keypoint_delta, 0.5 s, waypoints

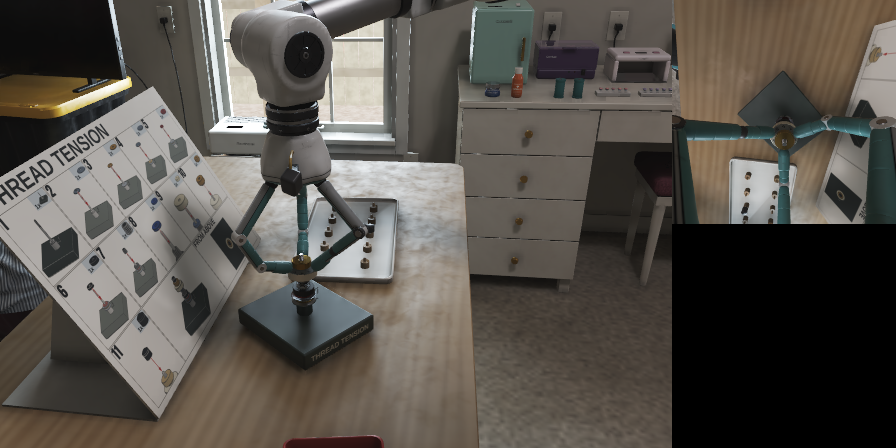R -56 420 678, 0 100 0, -87 0 49, 28, tips 0 -20 167, 18 10 168, -17 10 167. Base. Camera 494, -1 45 89, 100 3 0

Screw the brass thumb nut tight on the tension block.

R499500499508501540492500462t500500500i500500500m500500500 B500500500
